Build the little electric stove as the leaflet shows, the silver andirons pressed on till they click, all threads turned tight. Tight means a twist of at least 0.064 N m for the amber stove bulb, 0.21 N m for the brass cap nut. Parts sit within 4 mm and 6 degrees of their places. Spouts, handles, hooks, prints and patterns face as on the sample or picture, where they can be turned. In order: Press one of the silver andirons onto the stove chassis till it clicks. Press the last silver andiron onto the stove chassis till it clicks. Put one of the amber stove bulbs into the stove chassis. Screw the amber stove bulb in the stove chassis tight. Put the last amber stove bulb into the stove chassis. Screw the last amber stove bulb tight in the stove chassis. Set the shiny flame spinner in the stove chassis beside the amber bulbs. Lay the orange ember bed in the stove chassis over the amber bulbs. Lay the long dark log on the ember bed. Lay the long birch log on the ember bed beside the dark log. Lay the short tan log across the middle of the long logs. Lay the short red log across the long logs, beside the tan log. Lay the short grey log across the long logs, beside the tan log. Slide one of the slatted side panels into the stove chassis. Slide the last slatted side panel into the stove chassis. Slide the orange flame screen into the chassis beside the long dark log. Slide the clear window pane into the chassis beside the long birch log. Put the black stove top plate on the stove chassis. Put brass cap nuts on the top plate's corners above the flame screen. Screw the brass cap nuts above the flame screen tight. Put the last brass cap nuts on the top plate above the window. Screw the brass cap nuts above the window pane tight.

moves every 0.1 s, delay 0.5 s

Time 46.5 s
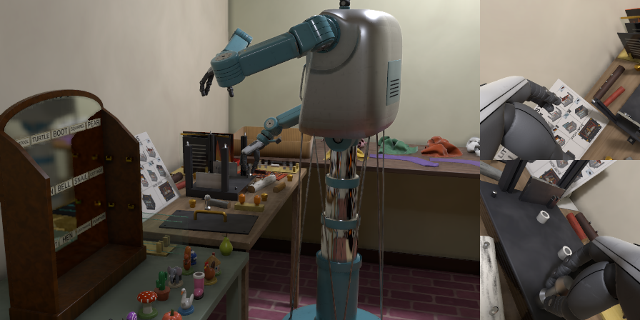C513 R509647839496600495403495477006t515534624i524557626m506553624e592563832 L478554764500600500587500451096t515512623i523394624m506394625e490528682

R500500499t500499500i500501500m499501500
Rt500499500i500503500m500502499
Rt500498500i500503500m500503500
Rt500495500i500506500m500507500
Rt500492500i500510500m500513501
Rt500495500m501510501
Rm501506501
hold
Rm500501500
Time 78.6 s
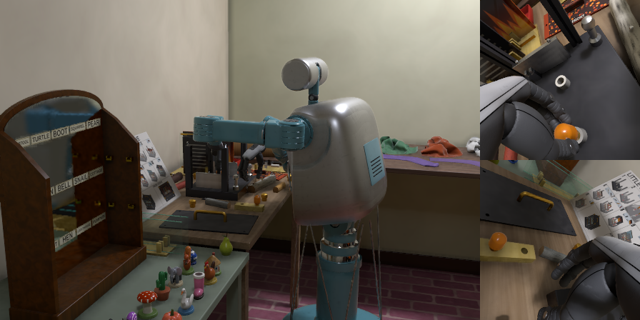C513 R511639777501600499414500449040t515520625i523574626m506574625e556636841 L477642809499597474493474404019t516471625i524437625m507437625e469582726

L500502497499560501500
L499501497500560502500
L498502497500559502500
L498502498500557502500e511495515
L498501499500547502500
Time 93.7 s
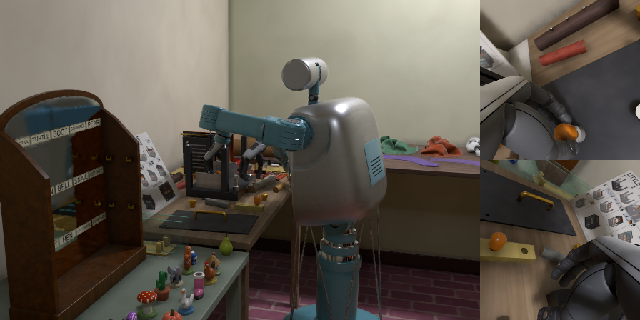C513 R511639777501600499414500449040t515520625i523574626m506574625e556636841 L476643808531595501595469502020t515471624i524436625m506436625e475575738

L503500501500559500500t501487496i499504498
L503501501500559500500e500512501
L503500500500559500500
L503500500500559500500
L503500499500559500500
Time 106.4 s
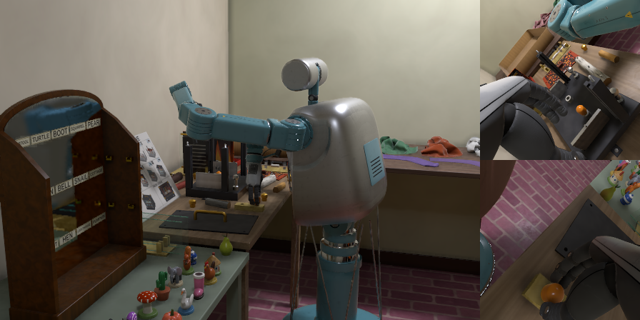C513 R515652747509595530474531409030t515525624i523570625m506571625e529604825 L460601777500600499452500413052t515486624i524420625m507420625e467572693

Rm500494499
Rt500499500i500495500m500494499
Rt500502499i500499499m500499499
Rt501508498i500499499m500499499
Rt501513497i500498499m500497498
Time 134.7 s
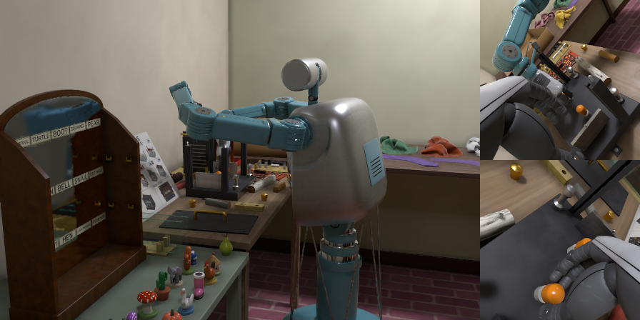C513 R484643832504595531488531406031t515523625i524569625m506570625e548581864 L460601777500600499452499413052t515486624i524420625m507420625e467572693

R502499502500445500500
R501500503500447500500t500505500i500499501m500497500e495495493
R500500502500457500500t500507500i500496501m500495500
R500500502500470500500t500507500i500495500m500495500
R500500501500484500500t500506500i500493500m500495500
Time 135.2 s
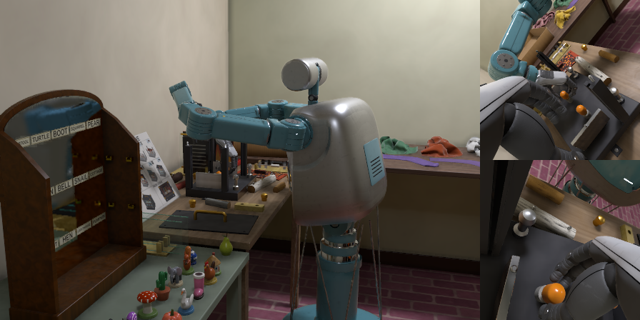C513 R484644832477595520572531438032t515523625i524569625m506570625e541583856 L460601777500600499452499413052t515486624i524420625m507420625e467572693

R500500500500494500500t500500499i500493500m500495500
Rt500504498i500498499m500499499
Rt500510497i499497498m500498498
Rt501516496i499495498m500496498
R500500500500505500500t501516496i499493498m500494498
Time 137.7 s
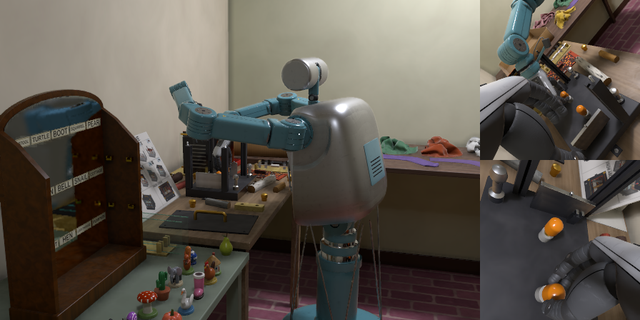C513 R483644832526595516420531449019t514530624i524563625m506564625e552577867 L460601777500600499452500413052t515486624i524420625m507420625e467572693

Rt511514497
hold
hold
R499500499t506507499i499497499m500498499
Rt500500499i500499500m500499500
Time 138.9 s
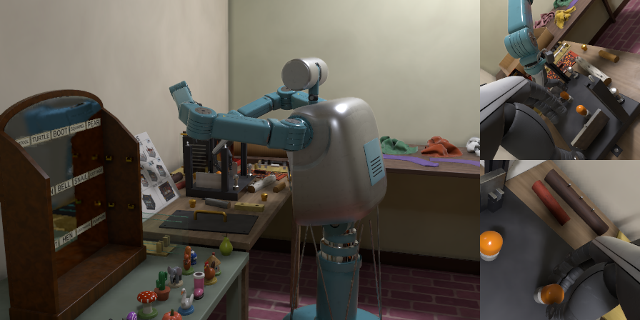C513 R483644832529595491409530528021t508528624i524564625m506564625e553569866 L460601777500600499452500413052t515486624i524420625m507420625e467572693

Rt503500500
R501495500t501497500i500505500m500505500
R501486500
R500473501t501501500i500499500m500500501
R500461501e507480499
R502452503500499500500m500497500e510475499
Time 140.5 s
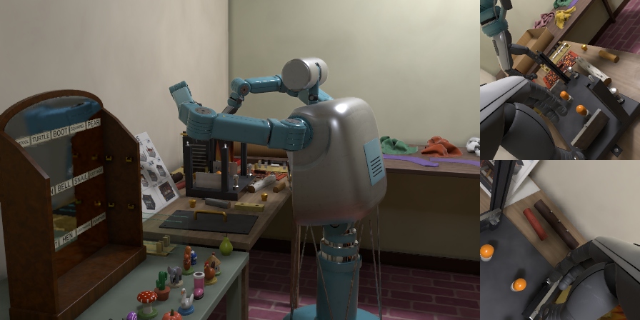C513 R488607839527596496405528516030t515524624i524569625m506569625e565555869 L460601777500600499452500413052t515486624i524420625m507420625e467572693

R529530531501477504500
R526539528501479504500e531525507
R526540529500479504500e531523504
R528537532499479504500
R529534535499478504500
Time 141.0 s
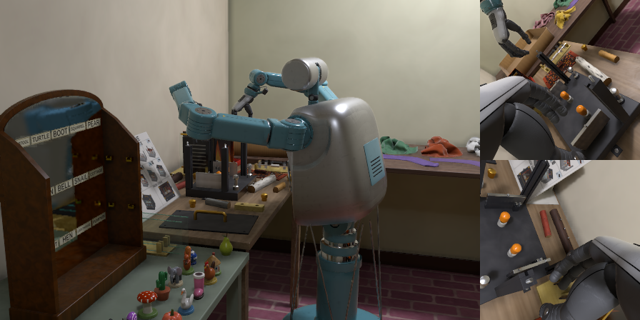C513 R505600859516598511405519474030t515524624i524569625m506569625e588561880 L460601777500600499452500413052t515486624i524420625m507420625e467572693

R530532536499477505500
R531530536498477505500
R531529536498477504500
R529529536499478504500
R528529535499479504500
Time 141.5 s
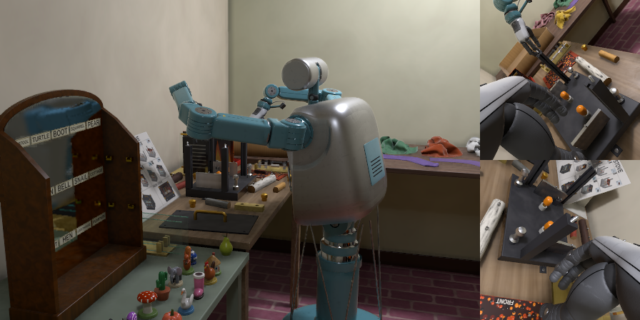C513 R519618876503599514421511439030t515524624i524569625m506569625e605574883 L460601777500600499452500413052t515486624i524420625m507420625e467572693

R526529533499480504500
R520528525499484503500e486507502
R511525514500491502500e490504501
R504517506501496501500
R502508501
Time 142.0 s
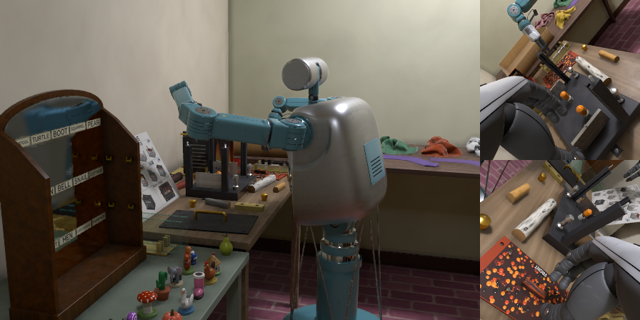C513 R534634894490599509451503413030t515524624i524569625m506569625e611582883 L460601777500600499452500412052t515486624i524420625m507420625e467572693

hold
R500500500
hold
R500501500
R500505500
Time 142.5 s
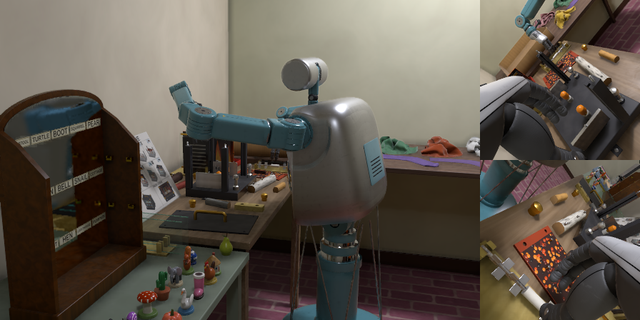C513 R542647905483598504472499404030t515524624i524569625m506569625e606586884 L460601777500600499452500413052t515486624i524420625m507420625e467572693

R499510500t500501500i500497500m500497500
R499514500t500503500i500496500m500496500
R500516500500501500500m500496500
R500515500t500503500
R500512500t500502500i499498500
R500507500t500501500i499500500
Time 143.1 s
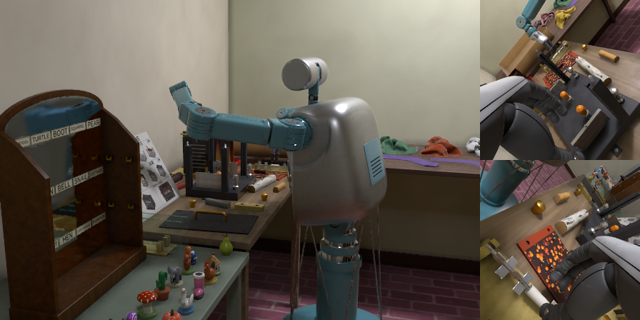C513 R543648905483598505472500404030t515524624i524569625m506569625e606586884 L460601777500600499452500413052t515486624i524420625m507420625e467572693

Rt500501500i500499500m500499500
Rt500505499i500497499m500497499
Rt500502500i500497500m500498500
Rt500503500i500496500m500496500
Rt500502501i500497501m500496501
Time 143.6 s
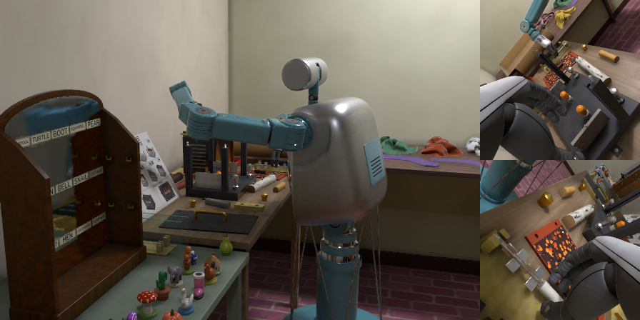C513 R542656905483599505471500404022t515528624i524565625m506565625e605588884 L460601777500600499452500413052t515486624i524420625m507420625e467572693

Rt500503500i500495500m500496500
Rt500504500i500495500m500495500
Rt500504500i500499500m500500499
Rt500502499i500498499m500499499
Rt500506498i499496498m500497498
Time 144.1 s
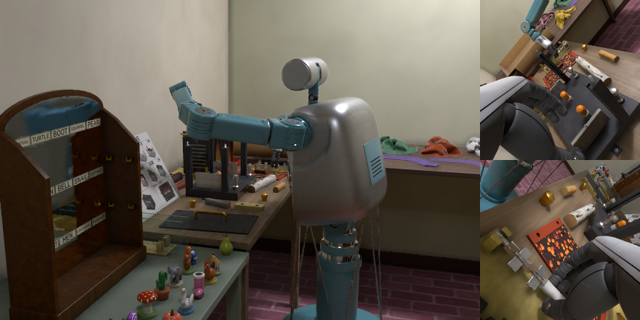C513 R543656905483598505471500404016t515531624i524561625m506562625e605589884 L460601777500600499452500413052t515486624i524420625m507420625e467572693

Rt500509497i499493498m500494498
hold
Ri499493498
hold
hold
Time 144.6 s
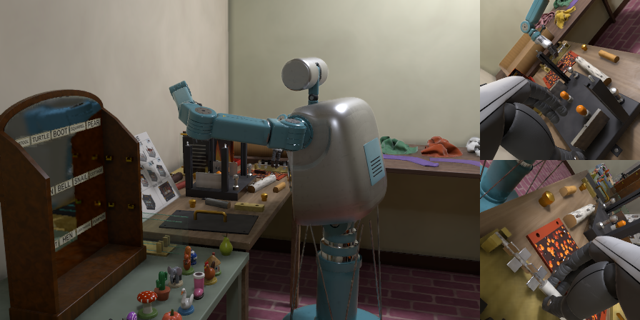C513 R543656905483598505471500404011t516533625i524559626m506560625e605589884 L460601777500600499452500413052t515486624i524420625m507420625e467572693

R500491500t501509498
R499481499
R493469494500505500500
R486462486500511500500
R480458480500516500500
R475458475500520500500
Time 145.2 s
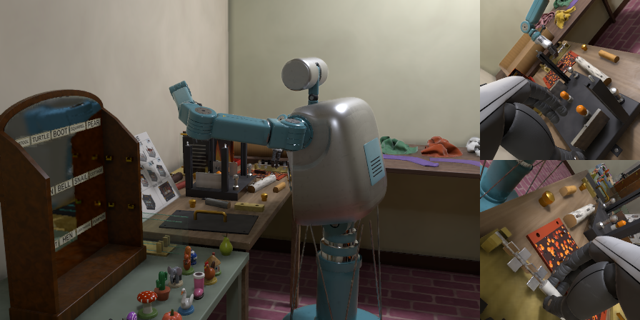C513 R542656905483598505471500404010t515534624i524558626m507559625e605589884 L460601777500600499452500413052t515486624i524420625m507420625e467572693

R473460473499522500500e512487498
R472460472499523500500
R472461472499523500500
R472461472500523501500
R472462472500523501500
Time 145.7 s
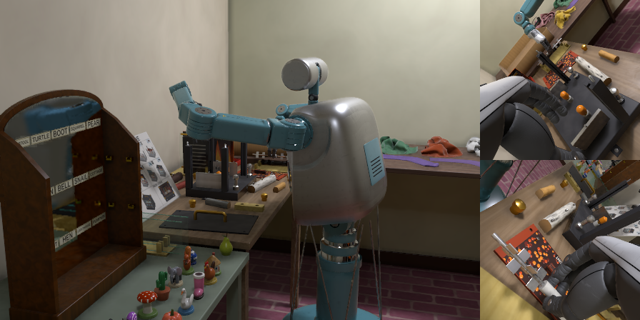C513 R538640900484598508458500409010t515534624i524558626m507559625e611584883 L460601777500600499452500413052t515486624i524420625m507420625e467572693

R471463471499523500500
R470464470499522500500
R470464469499522500500t502510497e475478500
R469466468499521501500e472474497
R469471466499519501500e467473495
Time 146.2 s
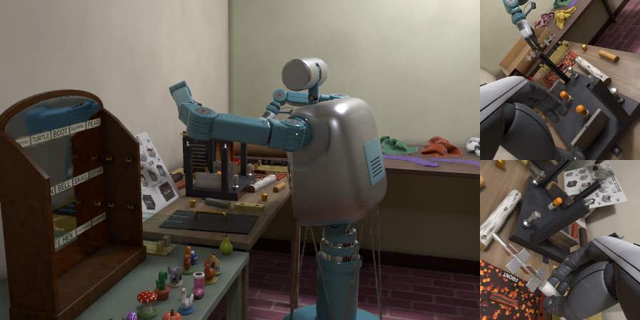C513 R524620886489598513426501433010t515534624i524558626m507559625e613578883 L460601777500600499452499413052t515486624i524420625m507420625e467572693

R467484464500517500500e461477493
R465497462500515500500e459480491
R465510462500514501500e457485489
R466520463499513501500e456490487
R466528465499513500500e455494485
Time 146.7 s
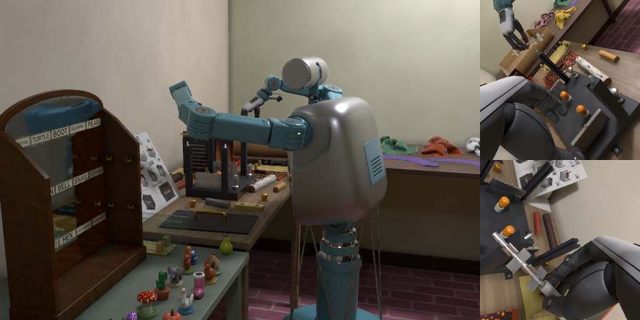C513 R508601870494598516406500466010t516534624i524558626m507559625e602568883 L460601777500600499452499413052t515486624i524420625m507420625e467571693

R467530467500513500500
R469530468500513501500
R470531469500512501500
R470532470499512501500
R472533471500511500500e458510472
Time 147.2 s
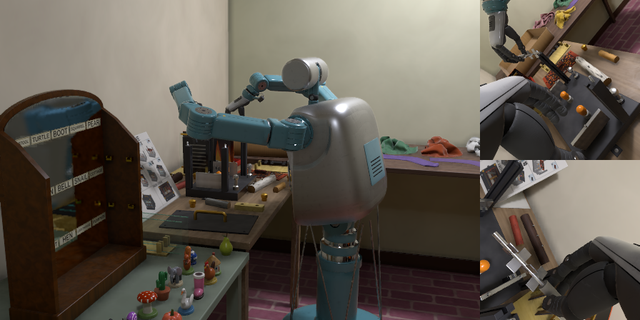C513 R491601851499598517400500493010t516534624i524558626m507559625e581559877 L460601777500600499452499413052t515486624i524420625m507420625e467572693

R475533474500510500500e463511472
R478531478500509501500
R486526486500506501500
R493519493
R498512497500501500500
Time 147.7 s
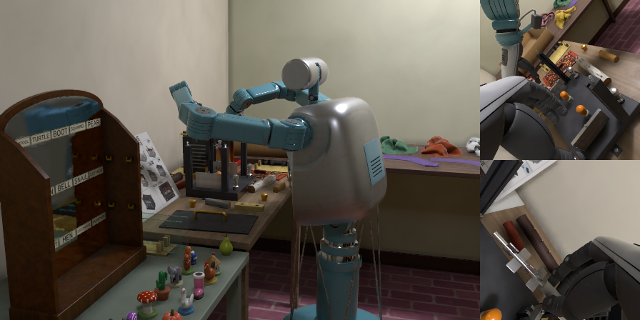C513 R475617834503599517401500515010t516534624i524558626m507558625e557560866 L460601777500600499452499413052t515486624i524420625m507420625e467572693

R499509499
R500505500
hold
hold
R500500500
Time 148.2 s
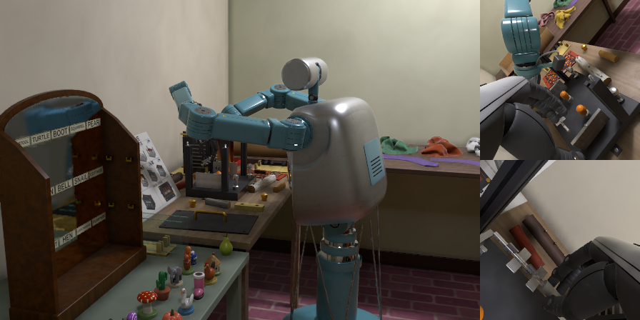C513 R466631824505598517404500528010t516534624i524558626m507558625e543567855 L460601777500600499452499413052t515486624i524420625m507420625e467572693

hold
R500503500
R500507500500501500500
R499509500
R499509500
R500508500
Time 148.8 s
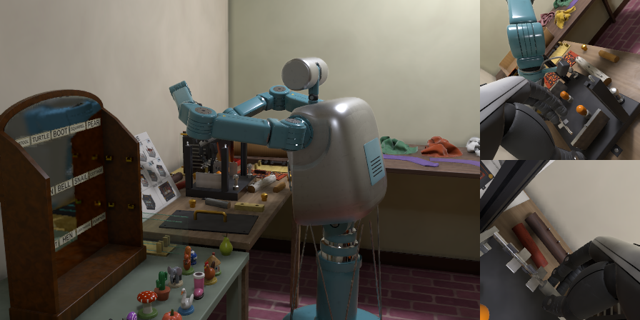C513 R466634824505598517404500528010t516534624i524558626m507558625e542568855 L460601777500600499452500413052t515486624i524420625m507420625e467572693

R500508500
R500508500
R500508500
R500508501e498501498
R500508501
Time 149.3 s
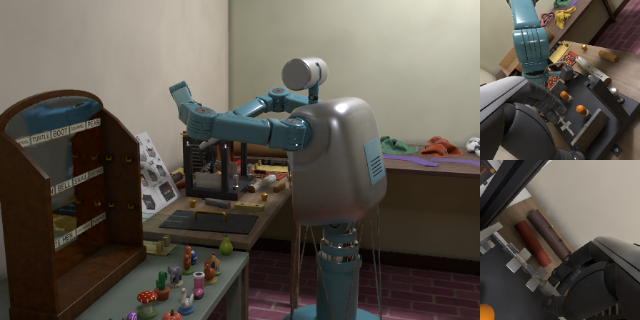C513 R465638824505598516404500529010t516534624i524558626m507558625e542570854 L460601777500600499452500412052t515486624i524420625m507420625e467572693

R500508500
R500509500
R500508500
R500508500
R500506500
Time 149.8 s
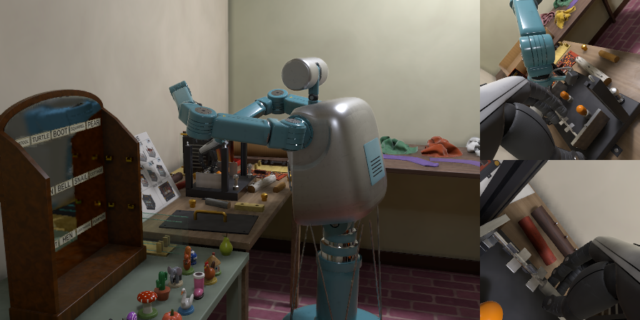C513 R465642824505598517404500529010t516534624i524558626m507558625e541572854 L460601777500600499452500413052t515486624i524420625m507420625e467572693

hold
hold
Rt502508497i499496498m500498499
Rt501503500i500499500m500499500
Rt500499500i500501500m500501500
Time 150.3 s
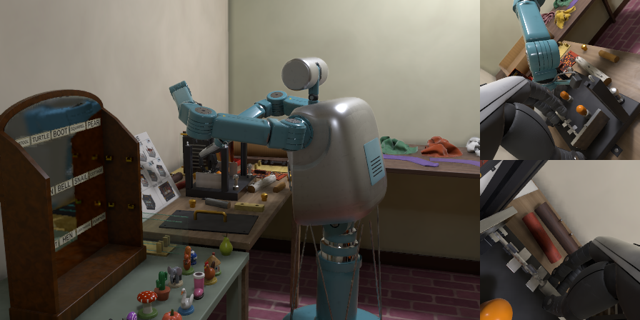C513 R465646824505598517404500529009t516534624i524558626m507558625e540575854 L460601777500600499452500413052t515486624i524420625m507420625e467572693

Rt500499500i500501500m500501500
Rt500498500i500502500m500502500
Rt500498500i500503500m500503500
Rt500496500i500506500m500504500
Rt500498500
Rm500502500
hold
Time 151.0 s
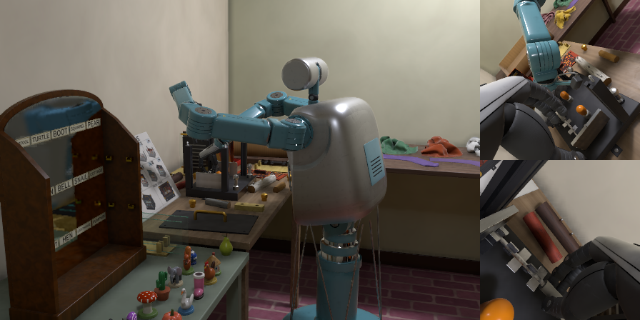C513 R465646824505598517404500529013t516532625i524559626m507560625e540575854 L460601777500600499452500413052t515486624i524420625m507420625e467572693

R500499500t499498500i499501500m500502500
R500491500t499496500i499503500m500504500
R501482501500502500500t500498500i500501500m500502500
R507471508499508501500t500497500i500503500m500504500
R513464516498516502500e512479509
R519461523497522503500e516475511
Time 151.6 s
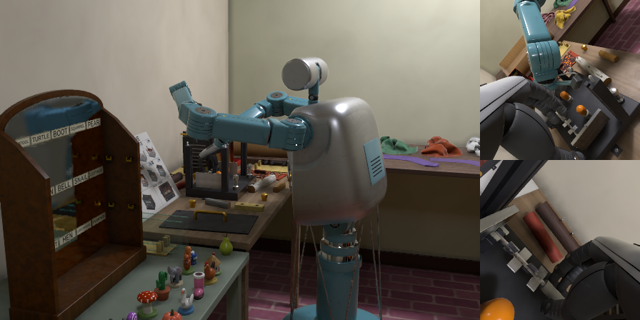C513 R465646824505598517404500529021t516529625i524565626m507564625e540575854 L460601777500600499452500413052t515486624i524420625m507420625e467572693

R522462526496526503500
R524463528495528503500
R524465529495528503500
R524467531496528504500
R525470532497528504500e520485511
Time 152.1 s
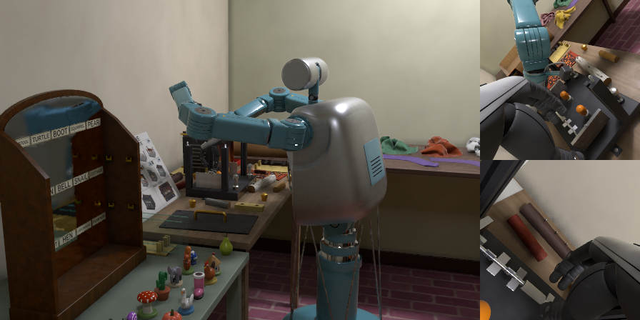C513 R468636828505599514408499540028t515525625i524568626m507569625e543569856 L460601777500600499452500413052t515486624i524420625m507420625e467572693

R526473534497528504500e523486511
R528477536498528504500e523489511
R529485539498527505500e523496513
R530494539499527505500e524500514
R532506537499526505500
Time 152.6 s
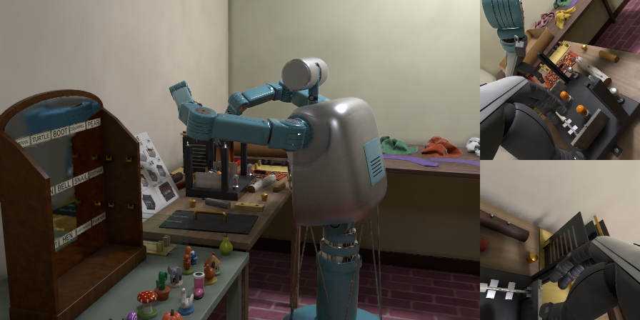C513 R480617842503600504438499578030t515525625i524569626m507570625e554560863 L460601777500600499452500413052t515486624i524420625m507420625e467572693

R534520533500524504500
R532532529500521503500
R530538524500518503500
R528541520501516503500e517519512
R526543518501514503500e516518510
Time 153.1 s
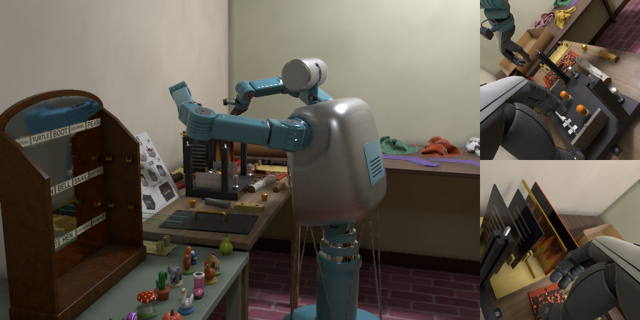C513 R494607861494600500483499599030t515525625i524569626m507570625e566556870 L460601777500600499452500413052t515486624i524420625m507420625e467572693

R525544516501513502500e512519508
R524543515501512502500
R523542514500511502500
R520539513500510502500
R514532508500507501500
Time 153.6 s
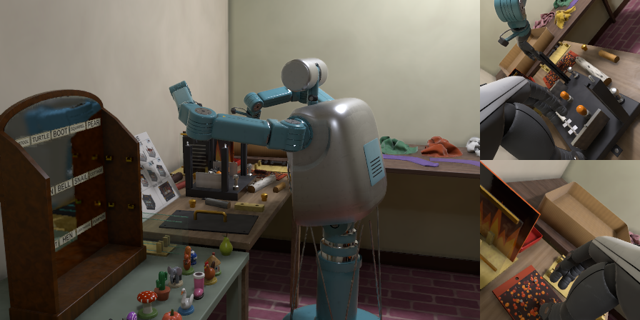C513 R510622876488599503520500598030t515525625i524569626m507570625e577565878 L460601777500600499452500413052t515486624i524420625m507420625e467572693

R507524504
R502513502500501500500
hold
hold
hold
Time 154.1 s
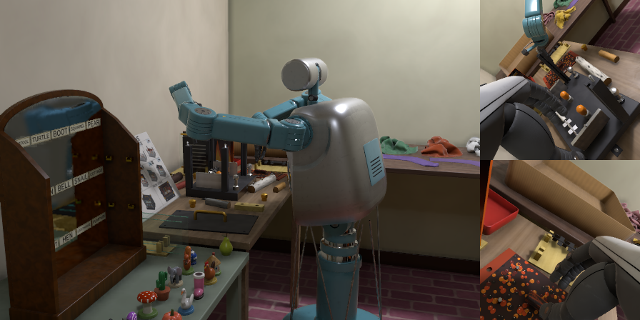C513 R522644884484599507540500592030t515525625i524569626m507570625e583575882 L460601777500600499452500413052t515486624i524420625m507420625e467572693

hold
R500507499t500504500i500496500m500497500e497500499
R500515499t500505500i500495500m500495500e495503499
R500518500m500495500
R500517500t500505499i500497499m499498499
R500510500t500501500i500499500m500498500
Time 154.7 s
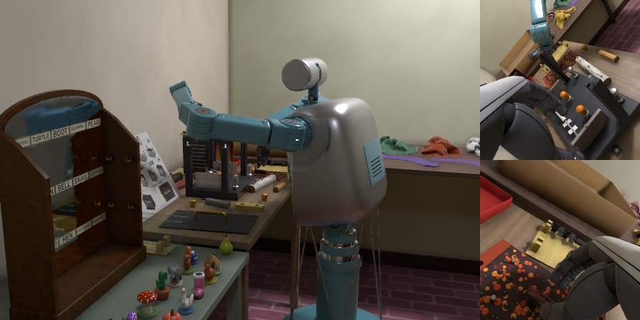C513 R524651885484599507543500590030t515525625i524569626m507570625e583579882 L460601777500600499452500413052t515486624i524420625m507420625e467572693

R500504500m500499500
hold
Rt500502500i500497500m500498500
Rt500505500i500494500m500495500
Rt500505500i500494500
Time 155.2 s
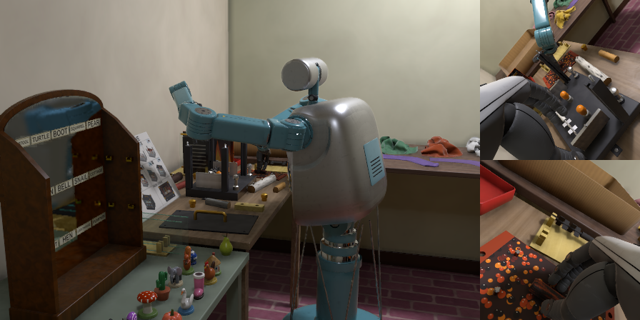C513 R523657885485599507543500590020t515530624i524564625m507565625e581581882 L460601777500600499452499413052t515486624i524420625m507420625e467572693

Rt500505500i500494500m500495500
Rt500501500i500498500m500499500
Rt501507497i499496498m500498498
Rt501514495i498493497m499495497
Rt502517494i498492497m499494497
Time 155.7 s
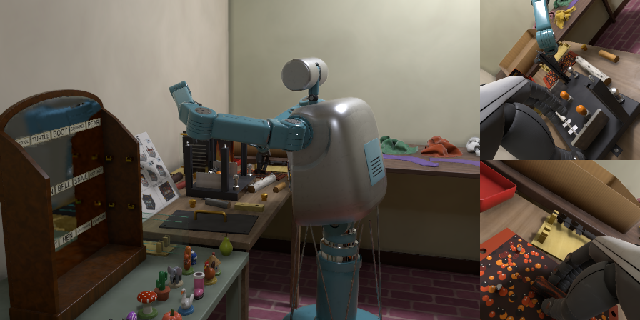C513 R523658885484599507543500590015t515532625i524561626m507562625e581581882 L460601777500600499452500413052t515486624i524420625m507420625e467572693

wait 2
R500490500i499491497
R500478500
R499463499
R499453497501499500500e509478500
R498447495501498500500e509474499
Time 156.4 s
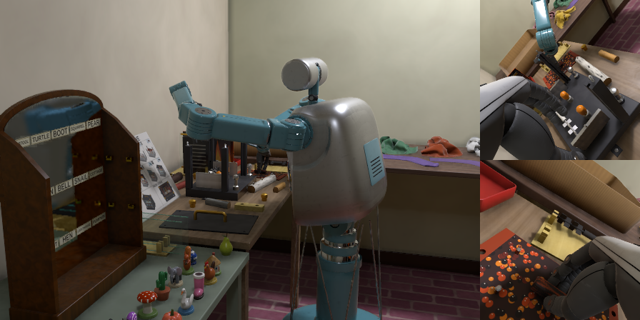C513 R524658885484599507543500590009t515535624i523559626m506559625e581581882 L460601777500600499452500413052t515486624i524420625m507420625e467572693

R497445494500497500500
R496445491500495500500
R494445488500493500500
R493446484500491500500e501471492
R491448481500490500500e499464489
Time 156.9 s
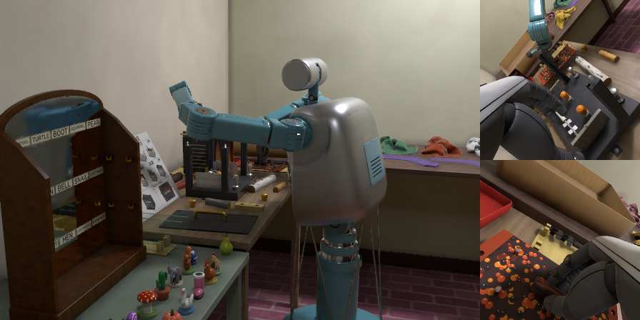C513 R523645884484598508543500590009t515535624i524558626m506559625e584576882 L460601777500600499452500413052t515486624i524420625m507420625e467572693

R488451477500488500500e499461486
R486453473500486500500e495466485
R481459469500485499500e489475486
R475465466500484500500e483479485
R470474463499483500500e476483483
